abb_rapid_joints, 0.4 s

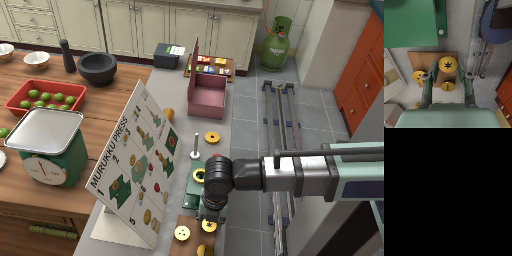R joints 87 77 45 45 0 -77 -87, 77 -537 36, 0 0 -100, 0 100 0, 43. Torso joints 694. Base. Camera 506 -571 826, -71 -6 -70, -14 99 5
MoveAbsJ [87.1,77.4,45.2,45.2,0.0,-77.4,-87.1], vmax, fine, tool0;
g_MoveTo 42.5;
Set_torso [694.3];
Set_base [0.0,0.0,0.0];

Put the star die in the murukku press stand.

MoveAbsJ [89.4,83.8,43.1,43.1,0.0,-83.8,-90.5], vmax, fine, tool0;
g_MoveTo 36.0;
Set_base [-0.1,0.0,0.0];
